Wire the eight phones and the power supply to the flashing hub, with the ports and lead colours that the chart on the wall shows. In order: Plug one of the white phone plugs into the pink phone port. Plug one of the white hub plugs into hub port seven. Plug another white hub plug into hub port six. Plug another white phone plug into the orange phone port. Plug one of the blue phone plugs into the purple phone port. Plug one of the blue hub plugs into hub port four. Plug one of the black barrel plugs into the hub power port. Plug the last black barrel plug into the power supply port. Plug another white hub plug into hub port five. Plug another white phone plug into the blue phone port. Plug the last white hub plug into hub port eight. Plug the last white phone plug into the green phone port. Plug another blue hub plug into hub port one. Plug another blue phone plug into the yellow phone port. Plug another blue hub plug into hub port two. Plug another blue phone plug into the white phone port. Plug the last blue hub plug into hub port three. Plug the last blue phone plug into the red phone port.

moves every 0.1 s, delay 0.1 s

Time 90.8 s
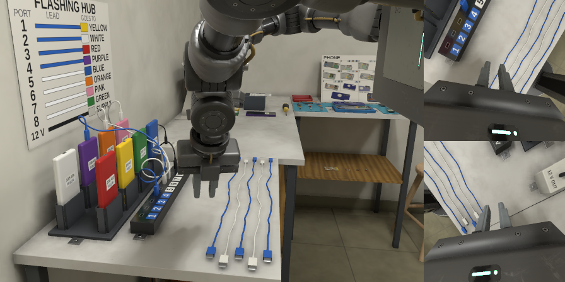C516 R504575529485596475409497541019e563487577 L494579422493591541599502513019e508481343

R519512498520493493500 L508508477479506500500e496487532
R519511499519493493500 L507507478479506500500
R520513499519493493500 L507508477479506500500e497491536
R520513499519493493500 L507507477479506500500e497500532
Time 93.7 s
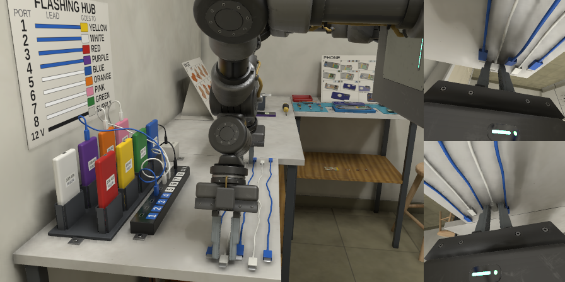C516 R524598528507591542401500515019e528492539 L503597394494590458599500485019e506488385

hold
hold
hold
hold
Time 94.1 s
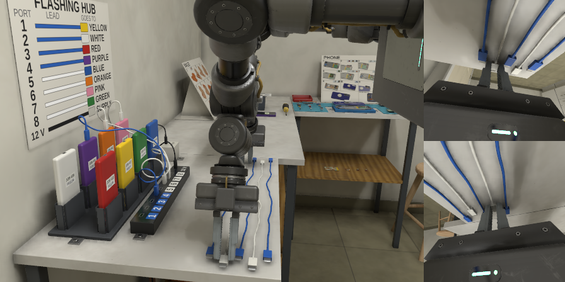C516 R524598528506591542401500514011e528492539 L503597394494590458599500485015e506488385

hold
R500497500 L500498500
R500494499499501500500 L500495501501500500500
R499489497496501501500 L500489502504500500500
R499486495493502501500 L501485505507499499500
R498481492489502502500 L502481508511498498500
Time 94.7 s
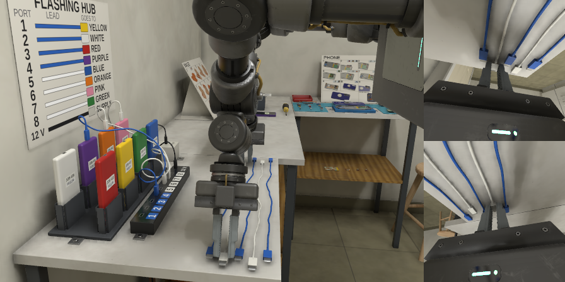C516 R523596527506591540401500515011e529490541 L503596395494591459599500485015e506487384

R497479490486504503500 L502480511515496498500e498485460
R494477490483505504500 L499481513518494499500e498491449
R492477491481507505500 L497484515519493500500
R488476494481509506500 L494487517519491501500
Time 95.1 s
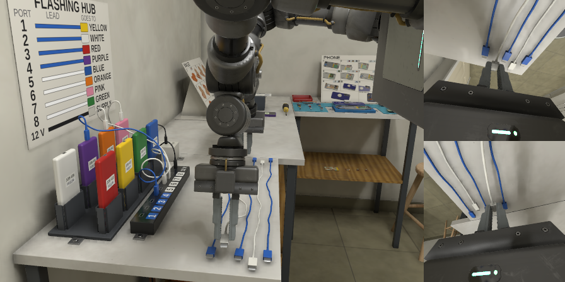C516 R522588524504597524402499520011e536483551 L504588399497597476599501490015e505481370

R485475498482510507500 L493489518519490502500
R482474500483511507500 L491490519518488503500
R482474500483511508500e535493529 L490491518518487503500
R481474500483511508500 L490491518518487503500
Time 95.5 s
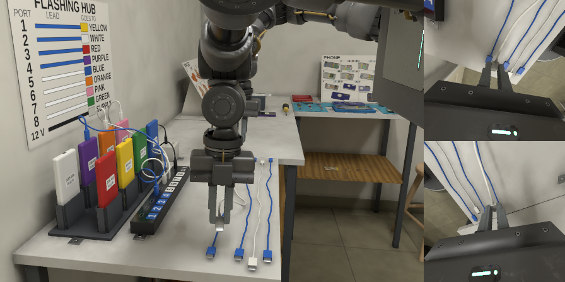C516 R517578523497600500405497532011e550479566 L501584406496600500600504503015e506480355

R481474501483511508500 L490491517518487503500
R481473501483512507500 L490490518518487504500
R481474501483512507500 L489490518518488504500
R479474500484512508500 L489490518518488504500
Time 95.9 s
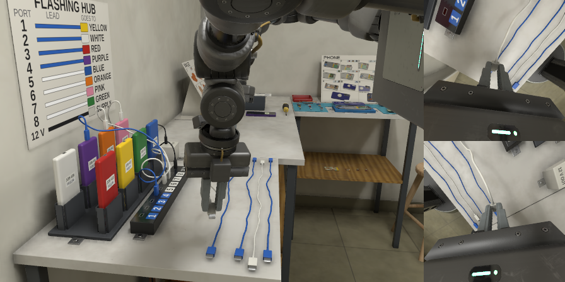C516 R510568523486597479412497547011e562479575 L497580412489597522597506522015e508484343

R478475499485512509500 L489491517518487503500
R476476496488514510500 L489491518517487503500
R474478495489515511500 L488492519517487504500
R473480493491516511500 L488493521515486506500
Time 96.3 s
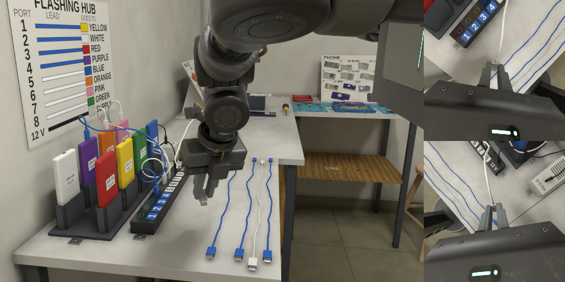C516 R501559523470589464421498561011e571481581 L493577419480589541592503539015e510489334

R472482493492516511500 L487495522513485508500
R471481493493517512500 L487498525511484509500e495517512
R471481494492517512500 L486500527510483509500
R472481494492517512500 L486501527509482510500
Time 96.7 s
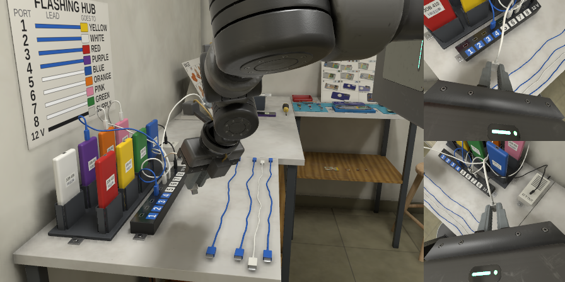C516 R491551520450579464437495577011e573483582 L488575428463578551583502556015e510497334

R473482494492517511500e492501496 L487501527508482510500
R472481493493517512500 L487501527508482510500
R472480494493517512500 L487500527508482510500
R475483495494515510500 L487501526508482511500
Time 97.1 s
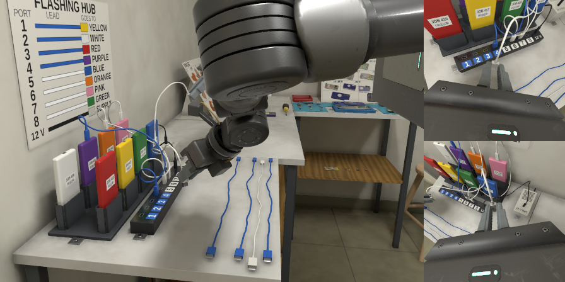C516 R480544518432566470457496590011e571484581 L482575438442566547566504575015e507504345

R479485496494513509500 L487501525508482511500
R485489497496510507500 L487502525508482510500
R490493497497506505500 L487502524508483509500
R495496499499503502500 L485504523506483508500
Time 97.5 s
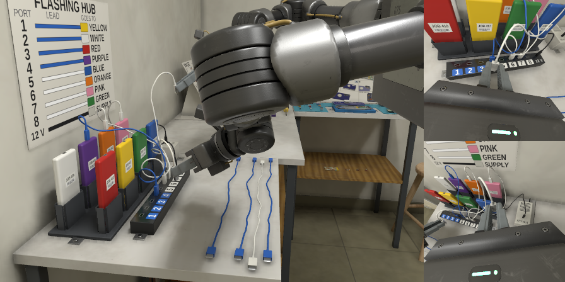C516 R471538516420555478474499596011e566485579 L477575448424553538546503589015e507514360

R498498500 L483507521505483507500
L483510517503484504500
L484511513501487502500
L488510508500491501500
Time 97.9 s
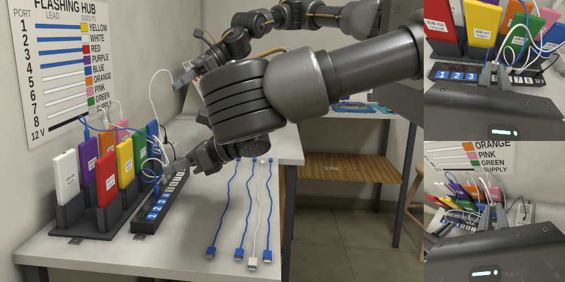C516 R470537516418554480476500597011e565485578 L471578456413543523525499597015e509524374

L491507505500494501500
L496504502500497500500
hold
hold
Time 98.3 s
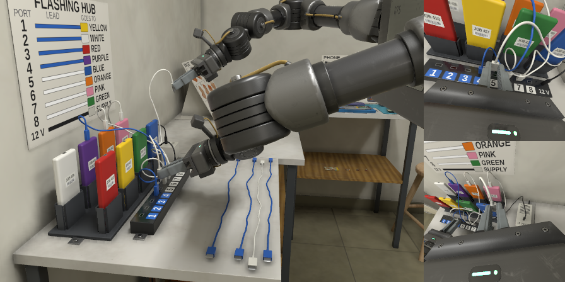C516 R470537516418554480476500597011e565485578 L467581458411543514515500599015e511529380

hold
L500502503
L500505505500500501500
L500508506
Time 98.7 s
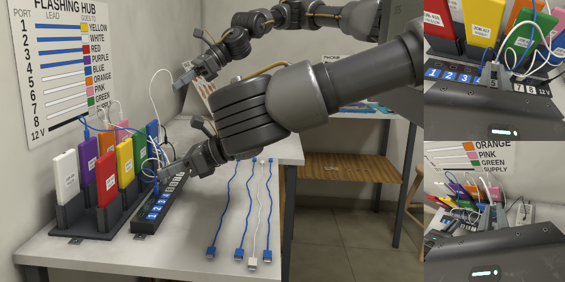C516 R470537516418554480476500597011e565485578 L467582459411543514515500599015e512529381

L500509505
L500509503
L500509501
L500508500
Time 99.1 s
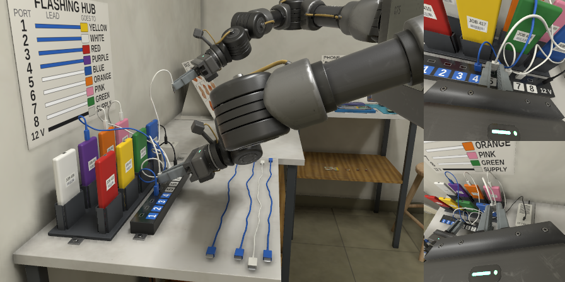C516 R470537516418554480476500597011e565485578 L467585461410542514515500599015e512529384

L500508500
L500508500
L500510500
L500511500
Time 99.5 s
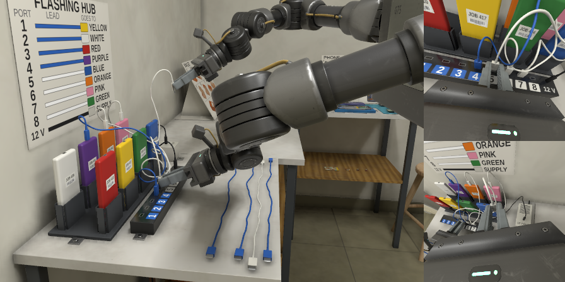C516 R470537516418554480476500597011e565485578 L467587461410541514515500599015e512529386

L500513500
L500512500
hold
L500505500
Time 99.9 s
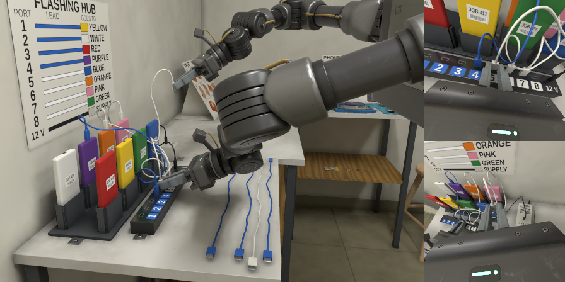C516 R470537516418554480476500597011e565485578 L467589461409540514515500599015e513529387

L500503500
L500502500
hold
hold
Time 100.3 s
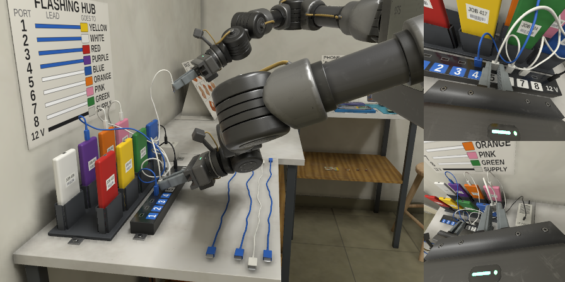C516 R470537516418554480476500597011e565485578 L467589461410541514515500599015e513529386

L500500500
L500498500
hold
hold
hold
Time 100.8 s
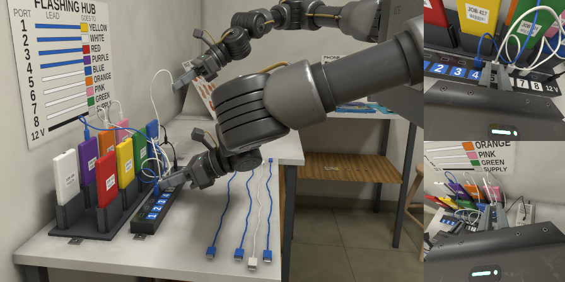C516 R470537516418554480476500597011e565485578 L467589461411543514515500599015e513529386

L500498500500500501510
L500499500
hold
hold
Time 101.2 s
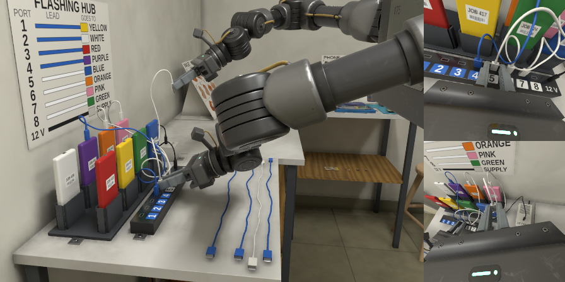C516 R470537516418554480476500597011e565485578 L466589461410542514515500599025e512529386

hold
hold
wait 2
L504498499
L508495498
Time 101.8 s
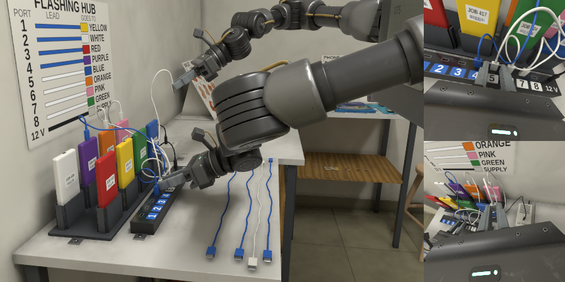C516 R470537516418554480476500597011e565485578 L467589461410542514515500599025e512529386

L514492497500501499500
R500500499 L519490494500502499500
R498502496500502502500 L522489490499505498500
R495505492499504503500 L521490486498508496500
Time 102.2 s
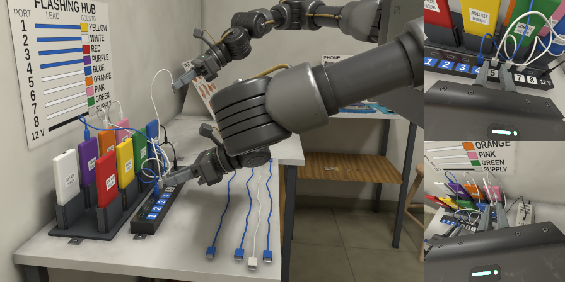C516 R470537516418554480476500597011e565485578 L473586459411543516517500599025e512530383

R490509485499508505500 L518492481498512494500
R486512480499512507500 L515495477498515493500
R481516477500516507500e457510469 L513497474497517492500
R479519478500518506500e451509461 L513498473496518491500
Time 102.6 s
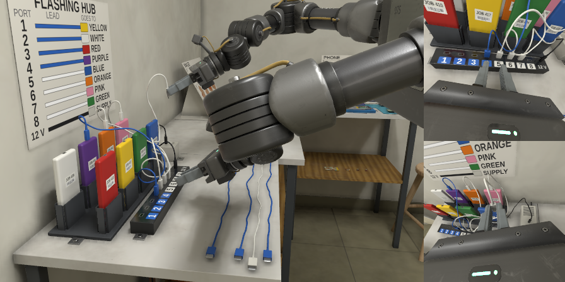C516 R466541510413548489488500599011e558488574 L480583452418550528533501594025e510528370

R479518481500518505500 L513499473495518490500
R482516486500516503500 L513498473494517490500e496467462
R487511491500512502500 L512498474493517490500e499469465
R491507496500508501500 L512498476491516490500e499470472
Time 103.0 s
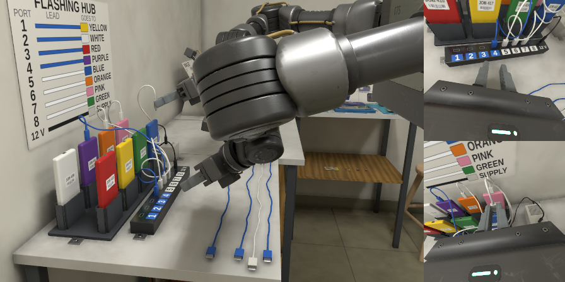C516 R458547503410543509510500600011e541492559 L485582442433562542554501584025e508516354

R496504499500505500500 L512498476490515490500e500471476
L512497476488515490500
L511498475488515490500
L511498475488515490500
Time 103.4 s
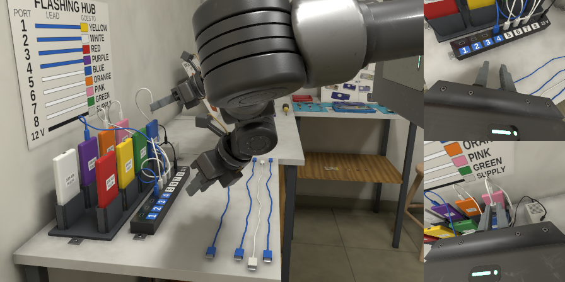C516 R456549502411543514516500599011e537495553 L489581433451575544570504571025e508505344

L512497475488515490500
L512497475488514490500
L512497475488514490500
L511497475489514490500
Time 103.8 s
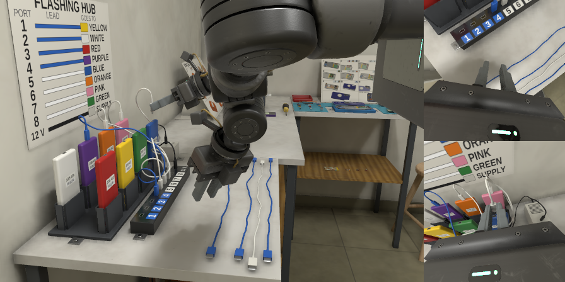C516 R456549502411543514516500599011e537495553 L494580423469586540583504556025e509496339

L510496477490513491500
L509496480491512493500
L506497485493509495500
L504499490495506496500
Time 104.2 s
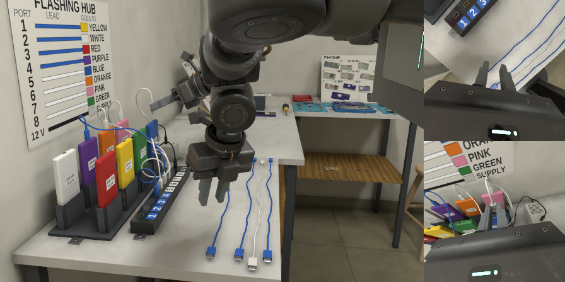C516 R456549502411543514516500599011e537495553 L498579414485593532592501540025e510489336

L502500495
hold
hold
hold
R499502497
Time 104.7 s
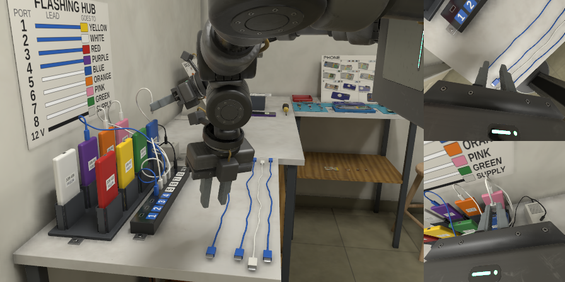C516 R456549502411543514516500599011e537495553 L498579413489595530593499537025e510487336

R499504495501499501500
R499507494
R499508495
R499509497
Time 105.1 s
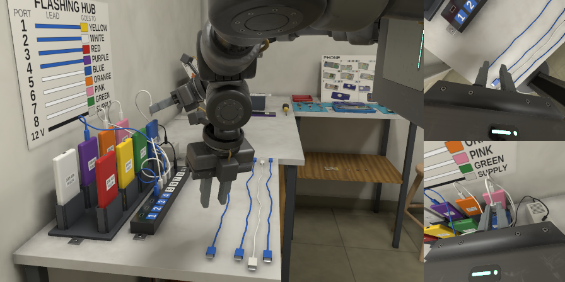C516 R456551501410542514515499599011e536495552 L498579413489595530593500537025e510487336

R500508499
R500508500
R501508500
R501509500
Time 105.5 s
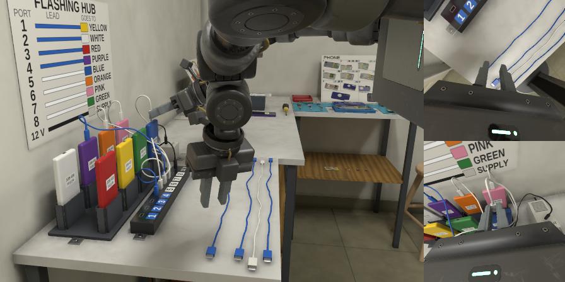C516 R456554500410542514515499599011e535496552 L498579413489595530593500537025e510487336

R501510500
R500512500
R499514500
hold
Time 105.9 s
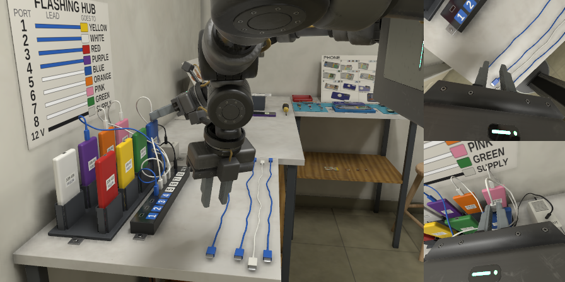C516 R456555500409540514515500599011e535497551 L499578413488595530593500537025e510487336

hold
R500506500
R500503501
hold
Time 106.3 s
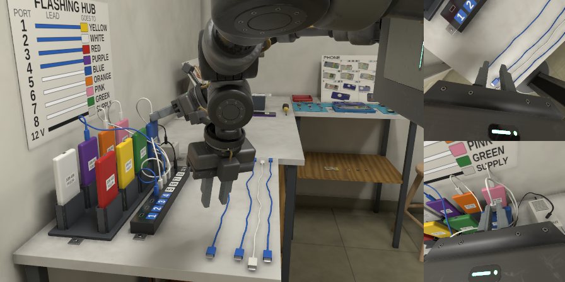C516 R456556500409540514515499599011e535497551 L499579413488595530593500537025e510487336

hold
R500503500
hold
hold
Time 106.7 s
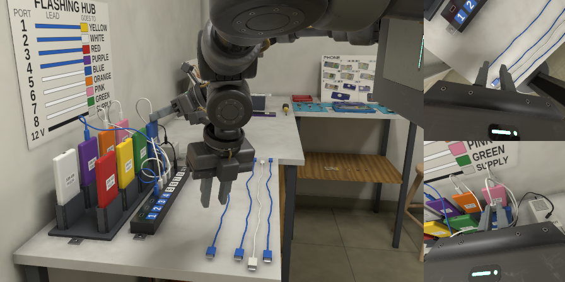C516 R456556500410541514515499599011e535497551 L499578413488595530593500537025e510487336

R500500500
R500498500
hold
hold
hold
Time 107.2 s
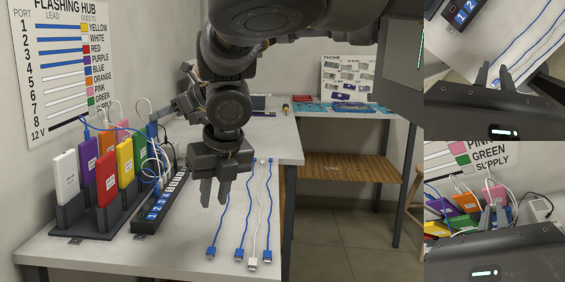C516 R456556500410542513515499599011e535497552 L498579413489595530593499537025e510487336

R501499500500500500510
R500499500500500500508
R500500500
hold
hold
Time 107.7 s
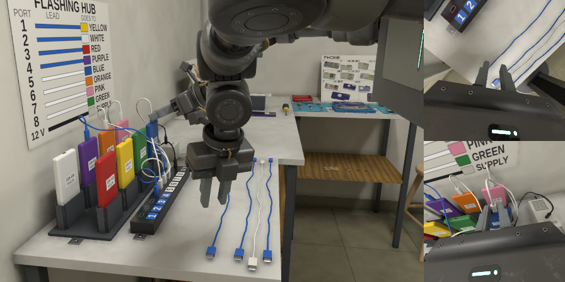C516 R456555500410542514515500599019e535497552 L498579413489595530593500537025e510487336

hold
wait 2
R504498499
R508495499 L501500500499500500500
R515492498 L502500499498501500500
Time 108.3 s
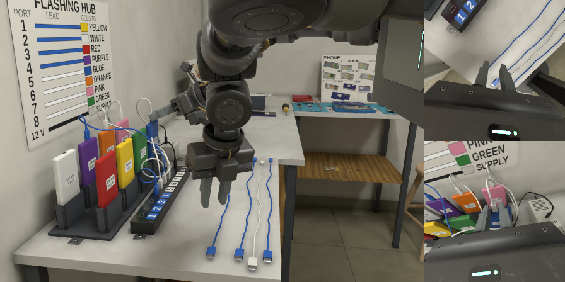C516 R456555500410542514515499599019e535497552 L498579413489595530593500537025e510487336

R520491498500498499500e505500505 L503501497496503500500
R523491498501495498500 L506503494493505499500
R524494499502492497500 L509505491490507499497
R523499501502488495500 L512506488487509498500
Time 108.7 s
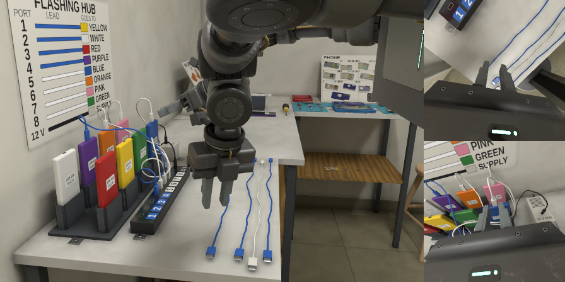C516 R463552499410543511512499599019e537497554 L499579411490596525594501534025e509486338

R522504503502484494500 L513507486485510498500e494489527
R520506505503481494500 L513507486484511498500e494489531
R520507504503480494500 L513507486483511499500
R520508503503479493500 L514507485483511499500
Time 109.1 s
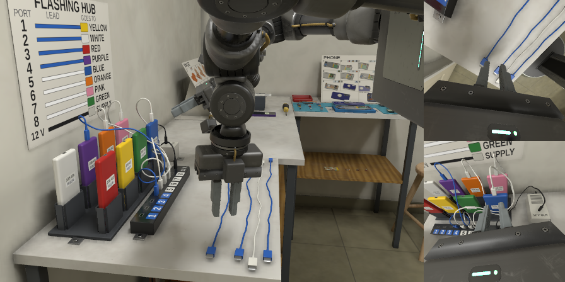C516 R471553500413549496493495600019e547495565 L504582407494599509598504521022e507482348

R520507503503480493500e530496522 L514507484483511498500
R521508504503480493500e528495520 L513506484484511498500
R521508504503480493500e525495517 L513506485484511498497
R521508505503480493500e524496515 L513505485483511499500
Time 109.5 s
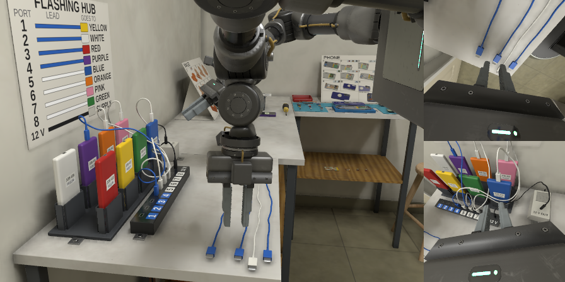C516 R479556502421557477467493594019e559494575 L509585401496599487600504506022e505481360

R521508506503480493500e520496513 L513506486483511498500
R521508506503480493500 L511505487485509498500
R521508505503480493500 L509504489488508499500e503500533
R522508505503480492500 L507503491491506499500e504494529
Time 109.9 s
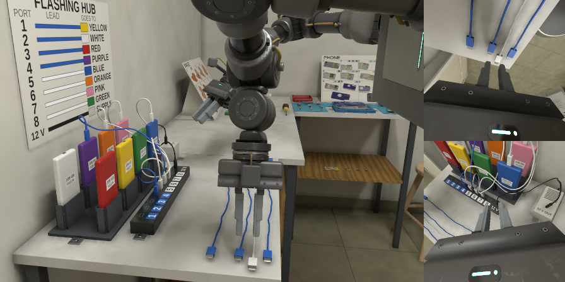C516 R487559504435565460443493582019e567493580 L514587395495594467600502491019e505482374

R522508505503480492500 L505502494494505500500e504494523
R522508507504481492500 L502501497497502500500
R522509506504482493500
R522509507506484493500
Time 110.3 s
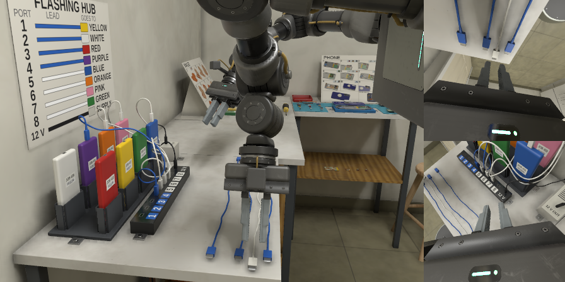C516 R496562506454573449423496564019e571491582 L516588393493591459599500484019e506481382

R522511507509486493500
R522513508513488492500
R522515509516491492500
R522515510518493493500
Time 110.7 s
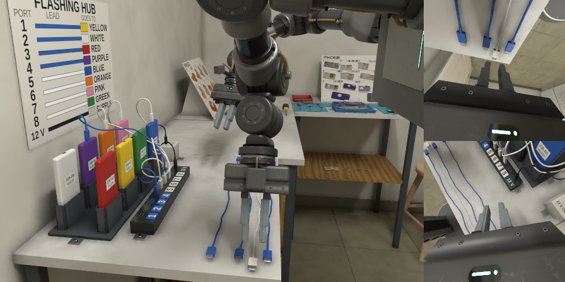C516 R504567509471582450412498547019e569488581 L516588393493591459599500484019e506481382

R522515511519494493500e479484485
R522515511520494493500
R521515511520494493500
R522515511520494493500
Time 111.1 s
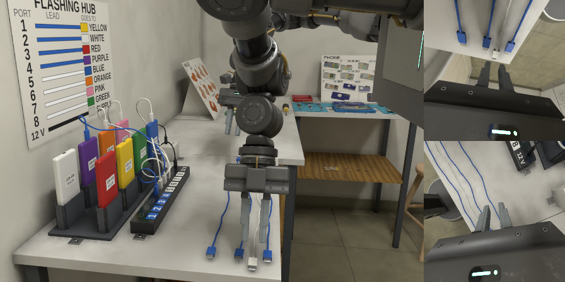C516 R513572513483594469408496539019e562483576 L516588393493591459599500484019e506481382

R521514511519495493500
R522514512520495494500
R521514512520495494500
R522514511520494493500
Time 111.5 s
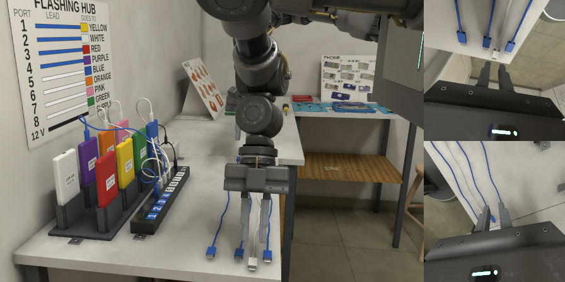C516 R521578517493600494405495531019e552479568 L516588393493591459599500484019e506481382

R521513511519494493500
R521512511519494493500
R520511511519495494500
R519510510518495494500
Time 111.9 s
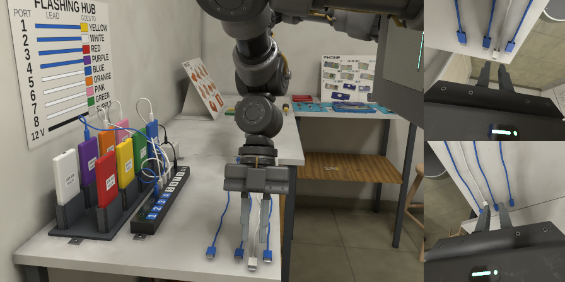C516 R529583522501598519402497522019e540480556 L516588393493591459599500484019e506481382

R516509508515496495500
R512507506511497496500e482507472
R508504505508498497500e487503478
R504502503
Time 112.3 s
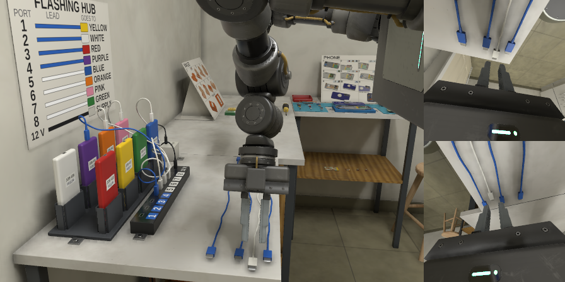C516 R535587525506592538401499516019e531483543 L516588393493591459599500484019e506481382

hold
hold
hold
R501503499 L500503500
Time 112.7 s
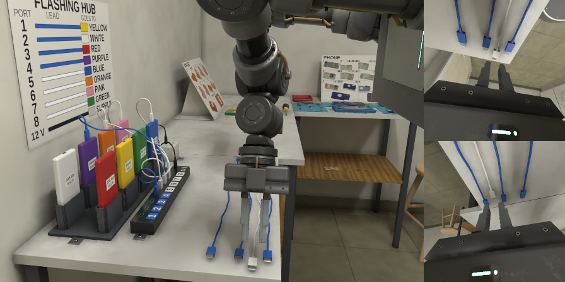C516 R536588526507591542401500515019e529484540 L516588393493591459599500484019e506481382

R501507499 L500507500
R501513499 L500513500499500500500
R500517500 L500517500
R500519500 L500519499
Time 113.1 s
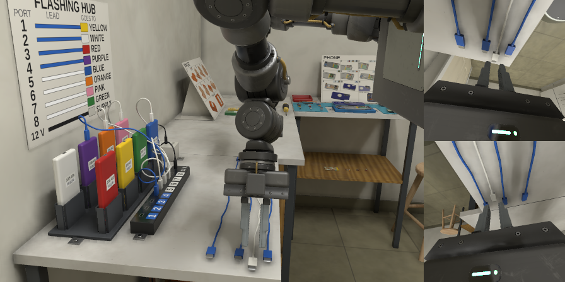C516 R536591526507591542401500515019e529486540 L516591393493591458599500484019e506483383

R500517500 L500517499
R500513499 L500513500500499500500
R500508499 L500508500
R500504500
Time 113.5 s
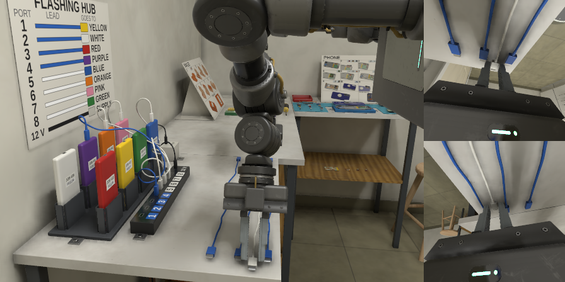C516 R536597526507591542401500515019e528492539 L516597393494591458599500485019e506489384

L500501500
R500500500
R500500500500499500481 L501500500500500500481
hold
